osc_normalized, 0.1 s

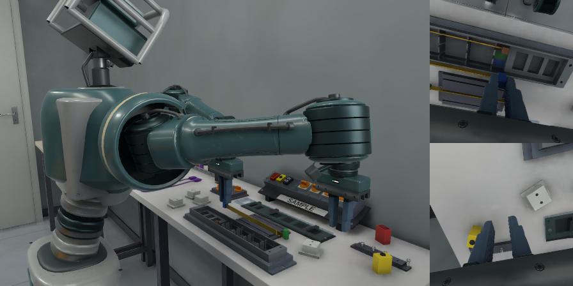R 450 -345 956, 0 0 -100, -2 100 0, 22. L 351 -36 950, 1 1 -100, 0 100 1, 11. Base. Camera -203 -780 1288, 56 81 -18, 82 -57 -1

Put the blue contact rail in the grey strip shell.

[0.000, 0.000, 0.000, 0.000, 0.000, 0.000, 0.61, 0.003, -0.004, -0.062, 0.000, 0.000, 0.000, 1.00, 0.000, 0.000, 0.000]
